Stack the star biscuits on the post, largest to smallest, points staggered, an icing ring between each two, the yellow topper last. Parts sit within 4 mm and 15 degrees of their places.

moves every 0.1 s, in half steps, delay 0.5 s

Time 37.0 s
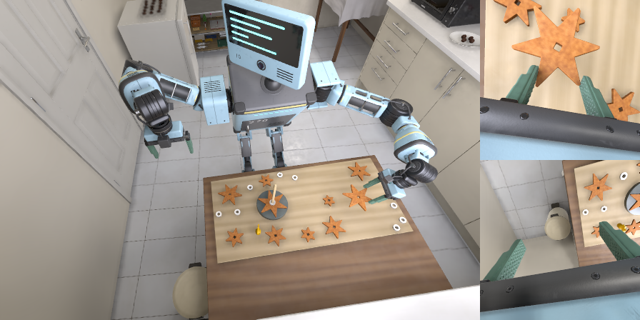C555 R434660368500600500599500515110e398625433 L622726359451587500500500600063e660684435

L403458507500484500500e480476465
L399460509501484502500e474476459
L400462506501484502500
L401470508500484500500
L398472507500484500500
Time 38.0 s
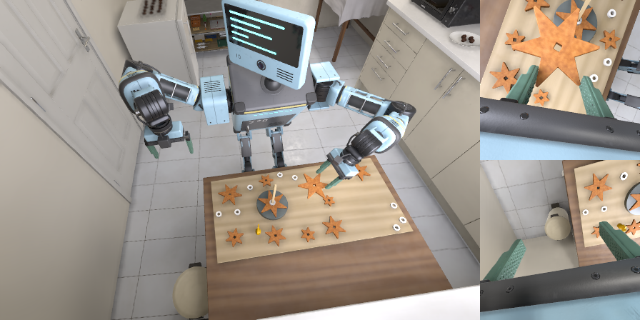C555 R434660368500600500599500515110e398625433 L569701363453587485470500595063e651674420

L454508505501494502500
L473508503
L488508500
L496508500
L500504500
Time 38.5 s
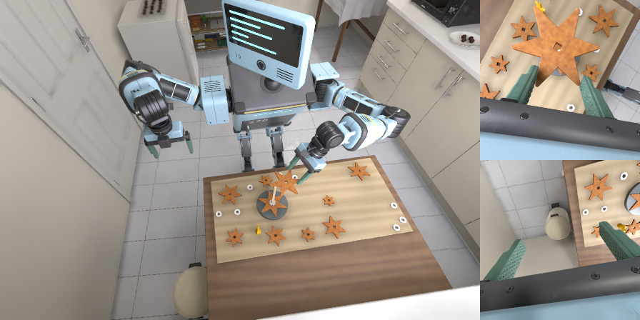C555 R434660368500600500599500515110e398625433 L541696365455587478457501590063e635667405

hold
hold
L497504499
L496508498
L497508499
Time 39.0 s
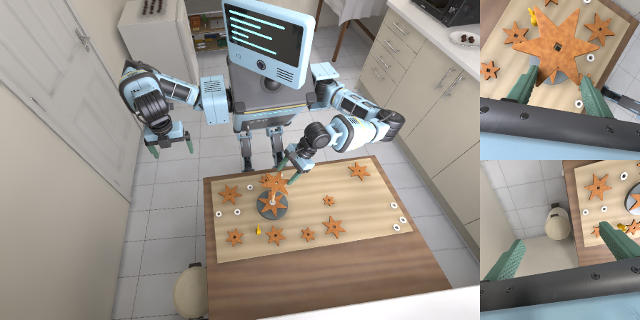C555 R434660368500600500599500515110e398625433 L534699366455587478455500589063e630667401

L500508500
L500506500
L500504500
L500504500
L500506500
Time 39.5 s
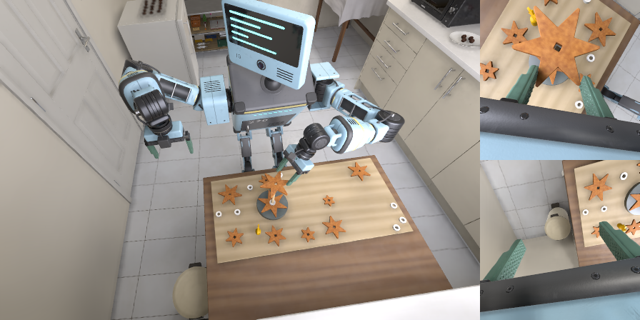C555 R434660368500600500599500515110e398625433 L533700366455587478455500589063e630667401

L500510500
L500518500499500498500
L500534500
L500550500
L500564500
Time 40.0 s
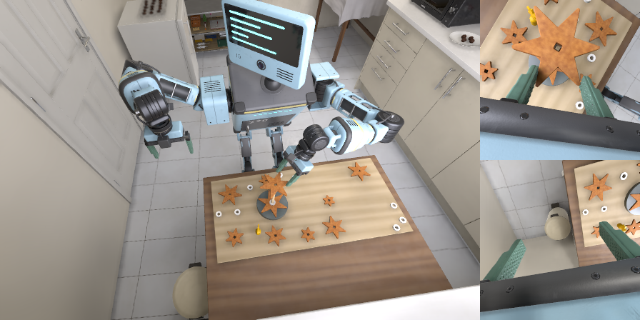C555 R434660368500600500599500515110e398625433 L533701366455586478455500589063e630668401

L501572502e507534503
L501574502e504534502
L501574502e501536502
L501576502
L501574502
